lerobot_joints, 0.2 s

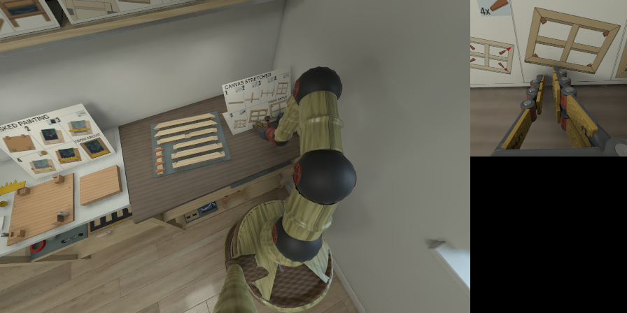R joints 19 27 45 96 145 44 8, 678 -108 31, 79 15 -60, 19 -98 0, 13. Torso joints 261. Base. Camera 41 175 914, 46 -10 -88, -22 -98 0
{"j1.pos": 19.2, "j2.pos": 27.4, "j3.pos": 45.4, "j4.pos": 96.0, "j5.pos": 144.8, "j6.pos": 43.8, "j7.pos": 7.9, "grip.pos": 10, "t1.pos": 261.0, "forward.pos": 0.0, "left.pos": 0.0, "turn_left.pos": 0.0}

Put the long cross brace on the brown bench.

{"j1.pos": 18.5, "j2.pos": 28.3, "j3.pos": 44.5, "j4.pos": 94.6, "j5.pos": 144.8, "j6.pos": 42.5, "j7.pos": 8.9, "grip.pos": 10, "t1.pos": 261.0, "forward.pos": -0.1, "left.pos": 0.1, "turn_left.pos": 0.0}
